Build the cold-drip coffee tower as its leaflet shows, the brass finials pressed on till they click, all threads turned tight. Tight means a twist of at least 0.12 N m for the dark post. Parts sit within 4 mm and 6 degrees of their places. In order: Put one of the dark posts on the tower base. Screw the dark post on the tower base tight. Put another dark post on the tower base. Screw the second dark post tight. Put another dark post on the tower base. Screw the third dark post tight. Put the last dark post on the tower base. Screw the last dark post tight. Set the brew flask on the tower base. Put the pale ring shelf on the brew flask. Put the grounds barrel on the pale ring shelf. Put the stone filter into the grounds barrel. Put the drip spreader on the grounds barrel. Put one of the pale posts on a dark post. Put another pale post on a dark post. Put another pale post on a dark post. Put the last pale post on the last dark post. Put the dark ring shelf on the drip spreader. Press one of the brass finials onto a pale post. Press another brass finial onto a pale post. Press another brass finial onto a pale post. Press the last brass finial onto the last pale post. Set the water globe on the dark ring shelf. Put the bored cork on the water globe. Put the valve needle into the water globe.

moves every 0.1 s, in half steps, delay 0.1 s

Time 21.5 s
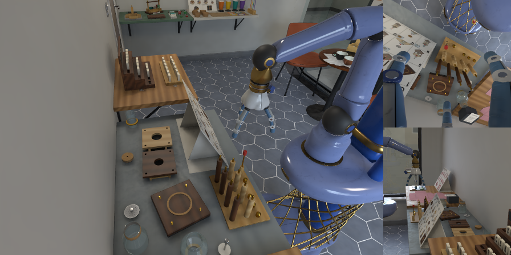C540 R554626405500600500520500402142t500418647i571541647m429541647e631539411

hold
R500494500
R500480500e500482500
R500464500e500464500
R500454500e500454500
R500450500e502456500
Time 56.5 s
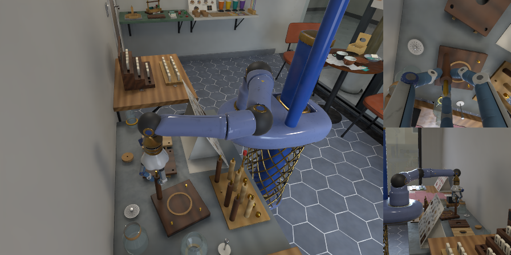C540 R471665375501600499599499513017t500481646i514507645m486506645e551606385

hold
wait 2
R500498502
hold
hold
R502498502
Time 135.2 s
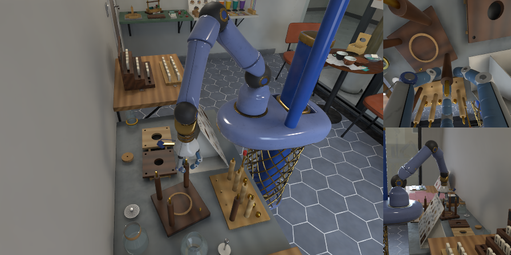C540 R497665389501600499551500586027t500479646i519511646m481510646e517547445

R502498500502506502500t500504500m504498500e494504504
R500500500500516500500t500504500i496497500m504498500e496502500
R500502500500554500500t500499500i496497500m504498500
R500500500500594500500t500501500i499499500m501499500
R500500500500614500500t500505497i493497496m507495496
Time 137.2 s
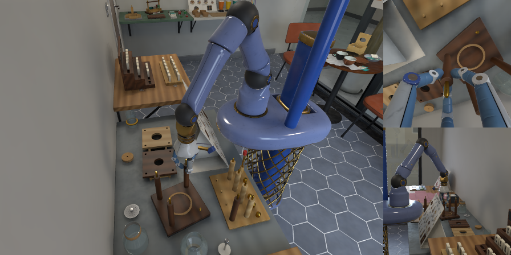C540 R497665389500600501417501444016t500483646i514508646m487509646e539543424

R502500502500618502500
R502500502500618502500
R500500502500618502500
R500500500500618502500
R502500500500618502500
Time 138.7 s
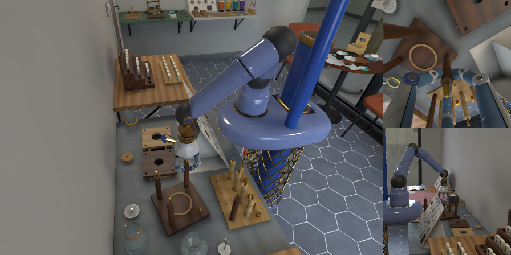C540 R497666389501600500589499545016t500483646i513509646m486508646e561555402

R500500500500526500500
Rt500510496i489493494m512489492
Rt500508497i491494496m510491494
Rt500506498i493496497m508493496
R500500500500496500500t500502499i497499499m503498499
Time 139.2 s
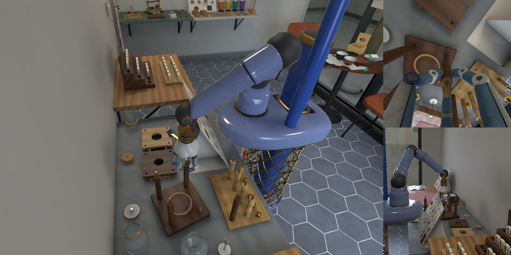C540 R497666389501600500597499525017t500483646i513509646m486508646e562556400

R498500500500492500500t500500499i500500499m500501500
R498498500500488500500t500499500i501501500m499501500
R500498500500480500500t500498500i502501500m499501500
R500498500500442498500t500498500m498501500
R500498500500404498500t500497499i503501499m497501499
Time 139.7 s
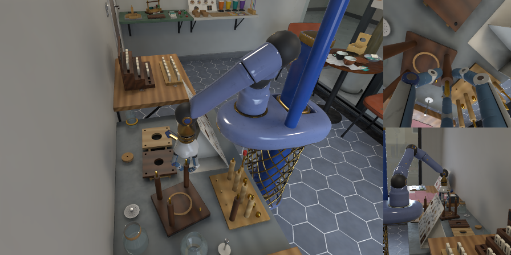C540 R497666389501600500588499547022t500480646i515510646m484509647e561555402

R500498500500384498500
R500500500500380500500t500499500i502501500m498501500
R500500500498380500500t500499501i502501501
R500498500498382498500t500499501i502500501m499501501
R500498502500380498500m499501500
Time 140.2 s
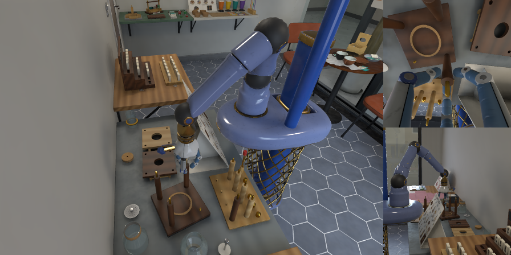C540 R497665389501600500499500600028t500478646i518512646m481510647e553548410

R500498502500380500500t500499500e478488524
R500500500500382500500i501500500
R500500500500382498500
R498498500500380498500
R498498500498380498500
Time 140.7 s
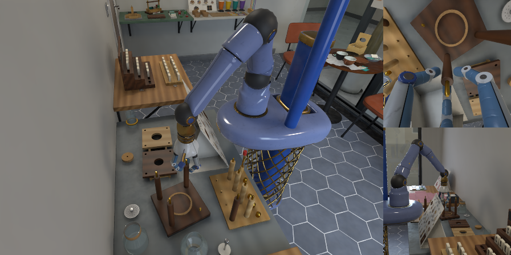C540 R497665389501600501410500544030t500477646i520511646m480511646e546545417

R502500500498380498500
R500500502500382498500
R500500500500382500500
R500498500500382500500
R500498500500380498500
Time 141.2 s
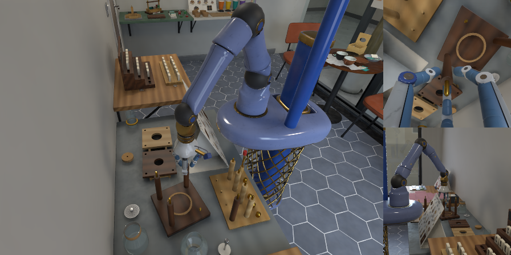C540 R497665389500600501420501440030t500477646i520511646m480511646e539543424

R500500500500380498500
R500500500500382498500e478500522
R500500500500382498500
R500500500498380498500
R500500502498380498500
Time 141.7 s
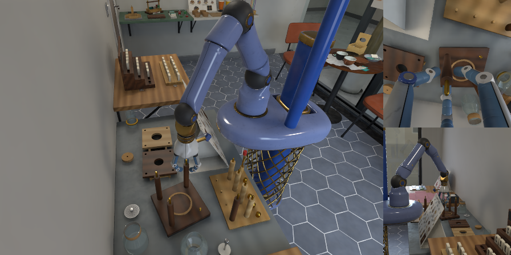C540 R497665389501600500519500402030t500477646i520511646m480511646e532543431

R500500502500382500500
R500500500500380500500
R502498500500380498500
R500498500498382498500e478504522
R500500500498382500500
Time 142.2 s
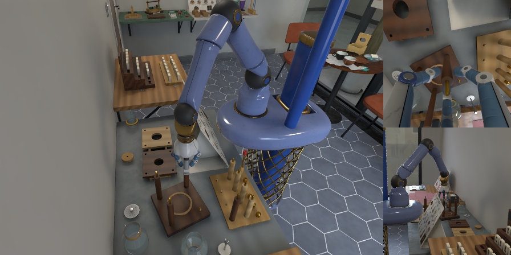C540 R497665389501600500596499473030t500477646i520511646m480511646e525544437

R500500500498380500500t500502500i499500500m501500500
R500500500500380500500t500503499i496498498m504498498
R500500502500382500500t500501500i499500500m501500500
R502500500498382498500t500503499i495497498m505497498
R500500500498390498500t500499501i501500501m499501501e463522535
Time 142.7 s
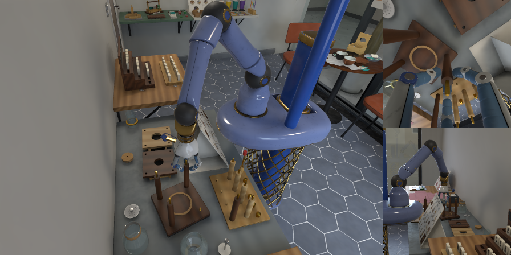C540 R497665389501600500567499574025t500479646i517510646m482510646e518547444

R498500500498430500500t500503499i497498499m503498499
R500498500500474500500t500499501i502501501m498501501
hold
Rt500498501m498501501
Rt500502500i499499501m501499501e494504504
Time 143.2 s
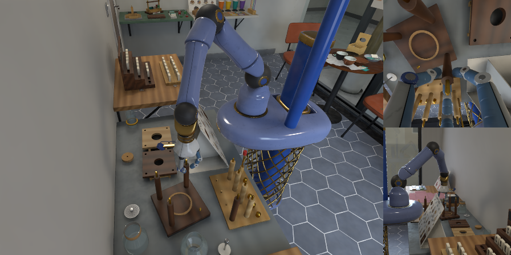C540 R497665389501600500541499591025t500479647i518510646m482510646e515549447

R500500500500502500500t500505500i497498501m503498501
R502502500500504502500i496498500m504498500e494504504
R502502500500508502500t500505500i495497500m505497500e494504504
R502500502500516500500t500499500i499499500m505497500e496502502
R500500502500554500500t500502499i497499499m502499499
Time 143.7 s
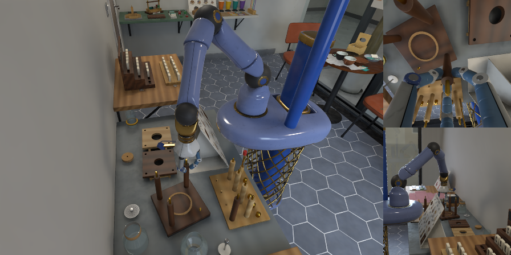C540 R498665389500600501547499588019t500482647i516508648m486508647e513550449

R500502500500596500500t500507496i491496495m507496495
R500502500500616500500t500514494i485493492m512493492
R500500500500618502500t500516493i483491490m515490491
R500500500502620502500
R500500500502620500500m514489491
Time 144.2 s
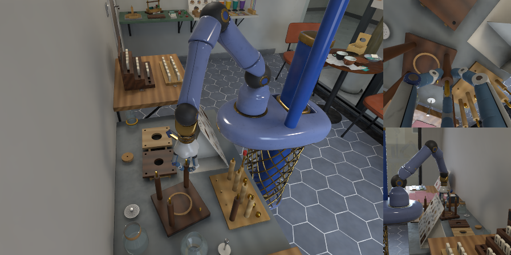C540 R497665389500600501600500508016t500484647i514508646m487509646e520546442

R500500502500618500500t500514493
R500500502500618502500
R502500502500620502500
R500500500500620502500
R500500502500618500500
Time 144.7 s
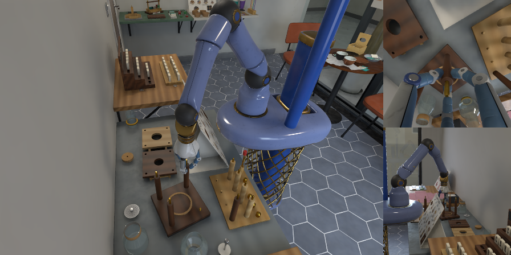C540 R497665389500600500552500414016t500484646i514509646m487509646e527544435

R500500500500618500500
R500500500500620500500i485489491m514488491
R500500500500620500500
R500500500500618502500
R500500502502618502500
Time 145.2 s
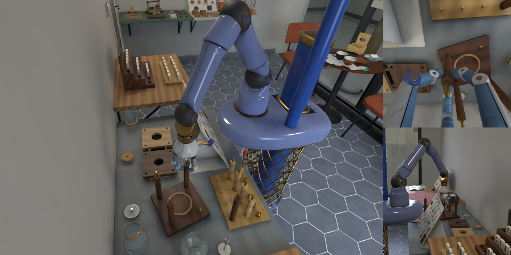C540 R497666389501600500447501415016t500484646i514508646m487508646e534543429

R502500502500618500500
R500500500500618500500
R500500500500620502500
R502500500500620502500
R500500500500618502500
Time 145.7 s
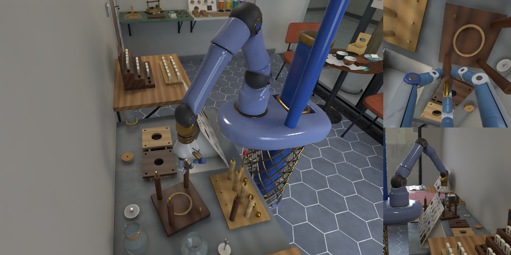C540 R497666389501600501400501510016t500484646i514508646m487508646e540543422

R500502500500618502500
R500502500500620502500i486489491m513487491e534510467
R500500500500618502500
R500500500500618502500
R500502500500618502500
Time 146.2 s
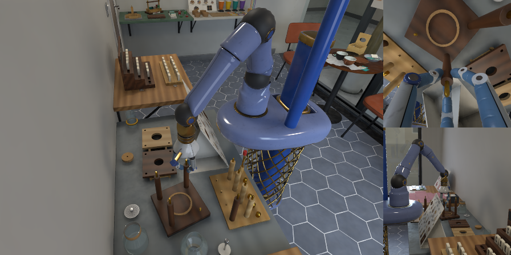C540 R497666389501600500463500593016t500483646i514508646m487508646e548546415

R500502500500620502500
R500502500500620502500
R500502500500618502500e533524465
R498502500500618502500
R498502500500618500500
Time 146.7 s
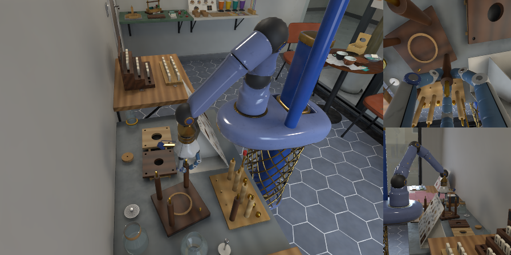C540 R497666389500600500566500575016t500484646i514508646m487508646e556551407

R498502500500612500500e533532463
R498502500502572502500
hold
hold
hold
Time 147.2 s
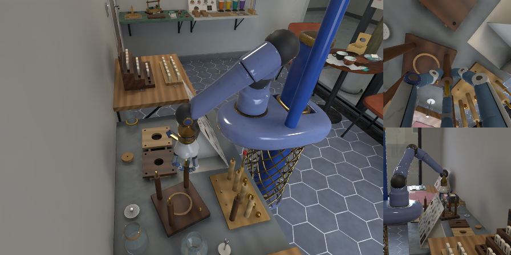C540 R497666389500600501595499530016t500484646i514508646m487508646e561555402

R500500500500500500500
hold
hold
hold
R498500500500494498500t500509496i492493495m508492495
R498500502500490498500t500502499i499499499m501499499
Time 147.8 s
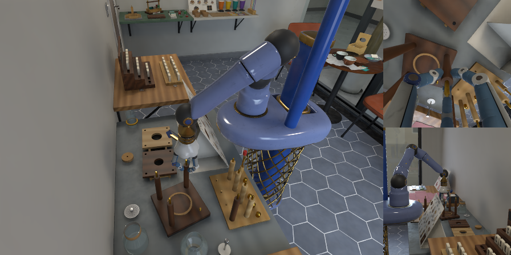C540 R497666389501600501595499531016t500483647i514508646m487508646e561555402

R498498502500488498500t500499500i501500500m499500500
R500498502500480498500t500498500i501500500m499501500
R500498502500444498500t500498500i502500500m499501500
R500498502498404500500t500498500i502501500m499501500
R500498502498386500500t500496500i504502500m496502500
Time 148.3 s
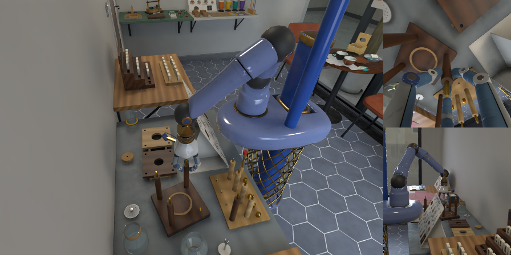C540 R497666389502600500574499568022t500480647i516509646m484509647e557552406

R500498500500382498500m496502500
R500500500500382498500
R500500500498382498500
R500498502498382500500
R500498500498380500500
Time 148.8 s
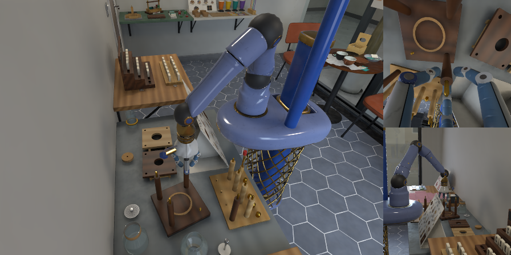C540 R497666389501600500474500596030t500477647i519511647m480511647e550546413

R500500500500380498500e476490522
R500500500500382498500
R502500500498382498500
R500498500498382498500
R500498500498382498500
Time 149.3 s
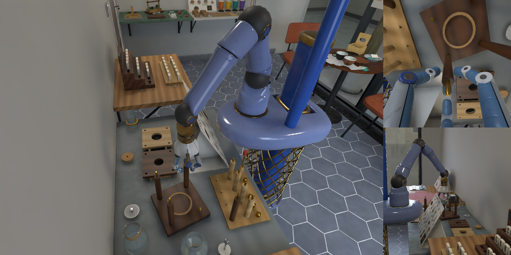C540 R498665389501600500402501520030t500477647i519511647m480511647e543544420

R500500500498382498500
R500500500500382500500
R500498500500382500500
R500498500498382498500
R500500500498382498500t500501500m501500500
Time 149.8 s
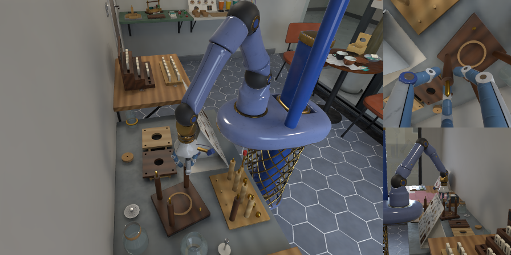C540 R498665389501600500438501422030t500477647i519511647m480511647e536543427

R500500500500382498500t500504498i495497498m505497498
R502500500500382498500t500502500i499500500m502499500e479502520
R500500500498382498500
R500500502498390500500t500499501m499501501
R500500502500432500500
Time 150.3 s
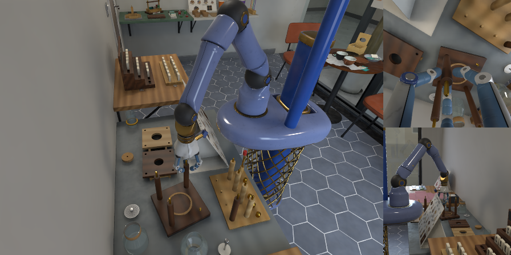C540 R498665389501600500539500408026t500479647i518511646m482510647e529543433

R500500500500474500500
hold
R500498500
hold
hold
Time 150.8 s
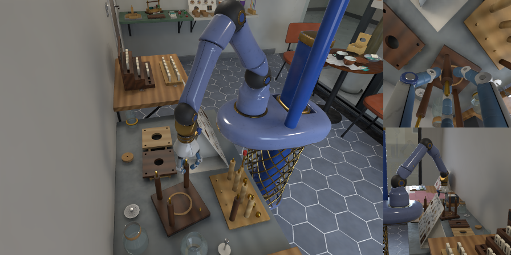C540 R498665389501600500549500413026t500479647i518511646m482511647e529543434

R500500500500502500500t500505500i496497500m504497500
R500500498498504500500
R500500498498508500500t500505500m504497500
R500500500500516500500t500501500i496498500m501500500
R500502500500548500500t500502499i499499499m502499499
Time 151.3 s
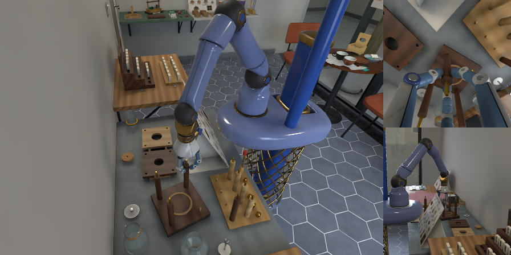C540 R497665389501600500544499410020t500482647i515509647m484509647e529543434

R500502500500586500500t500510495i488494494m512493493
R500502500500604500500t500519490i479489486m522486486
R500500500502608500500t500523487i473485481m527483480
R500500500502608500500m526483481
R500500500500608500500i474486482
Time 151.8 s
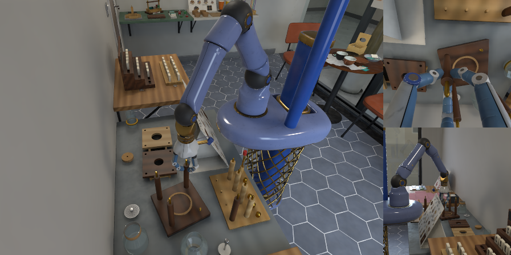C540 R497666389501600500456500410016t500484646i514507646m487509646e534543428

R500500502500608500500
R500500502502608500500
R500500500502608500500
R500500502500608500500
R500500502500608500500
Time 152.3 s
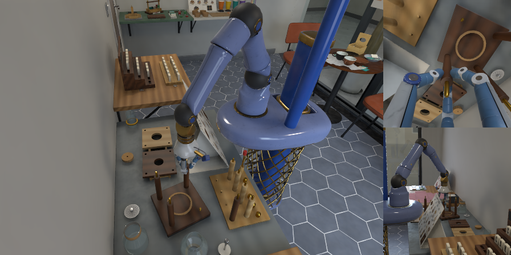C540 R497666389501600500401501488016t500484646i513507646m487509646e540543422

R500500500500608500500m524482482e530506472
R502500500502606500500
R502500502502606500500
R502500502500606500500
R502500502500608500500
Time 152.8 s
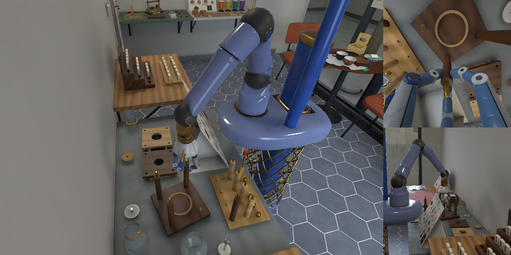C540 R497666389501600499436502577016t500484646i513507646m487509646e547545416

R502500500502608500500
R502500500502604500500
R502500500502584500500
R502500500500564500500
R502500500500554500500
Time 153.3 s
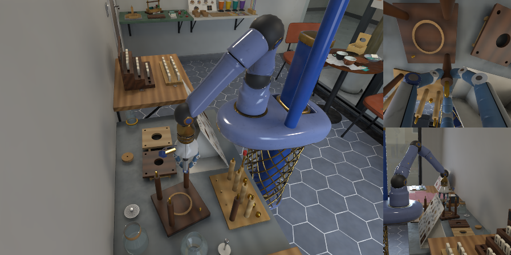C540 R497666389501600499515500599016t500484646i513507646m487509646e553548410

R502500500500550500500
R500500500502550500500i474487482m524481482
R502500500502550500500
R502500500500552500500
R502500500500552500500
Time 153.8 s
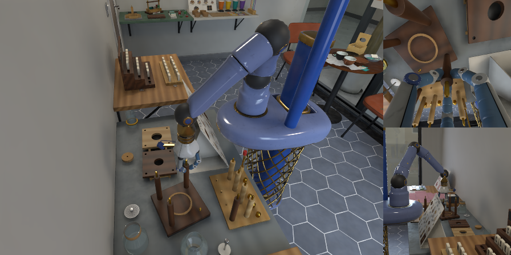C540 R497666389501600499559500581016t500484646i513507646m487508646e556551407

R502500500500550500500
R502500500500550500500
R500500500500552500500
R500500500500548500500
R500500500500530500500
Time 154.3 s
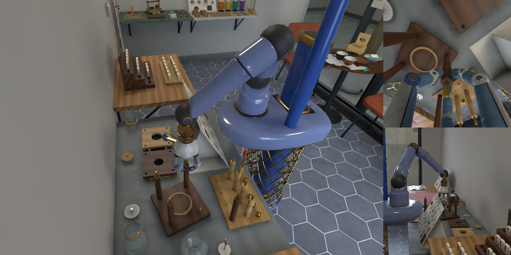C540 R497666389501600499589499546016t500484646i513507646m487508646e559553404

hold
hold
R500498500502496500500t500517491i479490487m519486487
R500498500502492498500t500506498i492497497m507494497
R500498500502488498500t500499500i501500500m499500500
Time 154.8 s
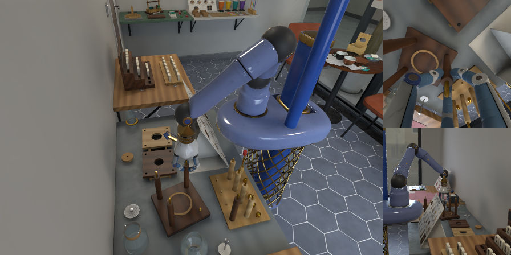C540 R497666389501600500590499544016t500484646i514508646m486509646e559553404

R500498500500480500500t500499500i501500500m499501500e502500500
R502498500500450500500t500498499i502500499m499501499
R500498500500418500500t500501499i499499499m502500499
R500498500500402498500t500499499i501500499m499501499
R500498500498398498500t500498500i501500500m498501500
